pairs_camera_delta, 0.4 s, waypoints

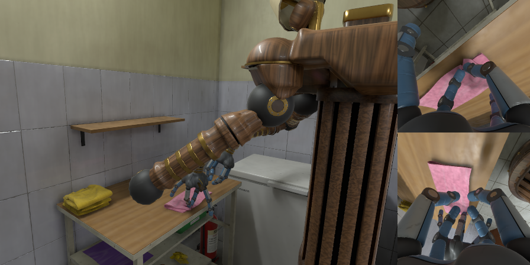R 78 268 1312, -48 87 6, 30 23 -92, 30, tips 0 -25 179, 25 0 179, 0 24 179, -25 0 179. L -41 357 1173, -18 95 25, -48 14 -86, 2, tips 0 12 179, 115 0 177, 0 -9 180, -115 0 177. Base. Camera 592, 3 -98 -17

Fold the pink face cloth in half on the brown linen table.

R: position x=+0 y=+0 z=+0 grip=+1 thumb thumb_x=+0 thumb_y=+0 thumb_z=-1 index index_x=+0 index_y=+0 index_z=+0 middle middle_x=+0 middle_y=+0 middle_z=+1 ring ring_x=-1 ring_y=+0 ring_z=+1 | L: position x=-4 y=+5 z=+2 rotation rx=-0.1 ry=+0.0 rz=-0.1 grip=-2 thumb thumb_x=+0 thumb_y=-10 thumb_z=-5 index index_x=+0 index_y=+0 index_z=+0 middle middle_x=+0 middle_y=+16 middle_z=-10 ring ring_x=+0 ring_y=+0 ring_z=+0 | base forward=+0 left=+0 turn_left=+0.0
